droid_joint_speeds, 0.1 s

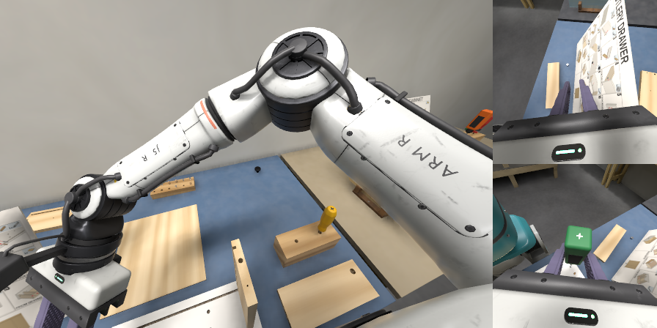R joints 113 -15 -118 85 -7 45 91, 219 238 198, -55 45 -70, 64 77 0, 42. L joints 126 60 -128 109 -93 111 -30, 375 461 242, -20 55 -81, 94 34 0, 24. Torso joints 388. Base. Camera 151 -26 567, 73 -23 -64, -30 -95 0

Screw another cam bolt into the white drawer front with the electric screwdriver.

[-0.01, 0.01, -0.01, 0.05, -0.01, -0.05, -0.01, 0.75, 0.01, 0.00, 0.00, 0.00, 0.01, 0.01, 0.00, 0.82, -0.001, 0.000, 0.000, 0.00]
